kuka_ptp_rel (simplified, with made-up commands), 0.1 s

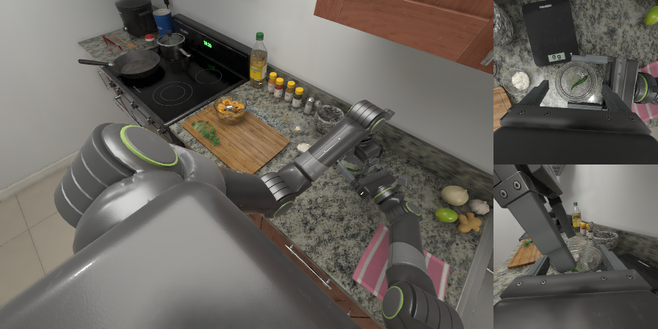R joints 40 -8 35 98 -57 70, 655 100 1067, 34 94 0, 94 -34 0, 90. L joints 39 -5 81 1 -100 -7, 644 102 1096, 32 -12 -94, -34 -94 0, 104. Torso joints 930. Camera 109 52 1631, 41 42 -81, 71 -70 0

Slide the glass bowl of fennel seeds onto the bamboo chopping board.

R: GRIP(80.2)
